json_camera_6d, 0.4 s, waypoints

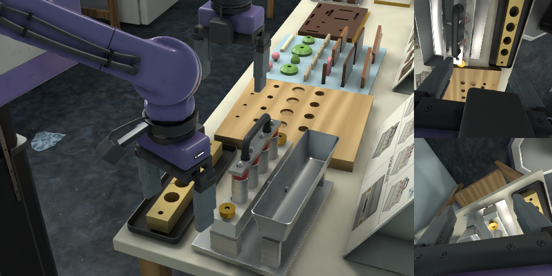R -41 91 801, 3 82 57, -73 -37 57, 94. L 42 -104 964, 3 82 57, -88 -24 40, 94. Base. Camera 724, -3 -82 -57
{"right": {"position": [-0.041, 0.091, 0.801], "rotation": [-0.681, 0.434, -0.589, -0.731, -0.370, 0.573], "gripper": 0.094}, "left": {"position": [0.042, -0.104, 0.964], "rotation": [-0.466, 0.515, -0.719, -0.884, -0.245, 0.398], "gripper": 0.094}, "base": [0.000, 0.000, 0.000]}

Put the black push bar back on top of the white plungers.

{"done": true}
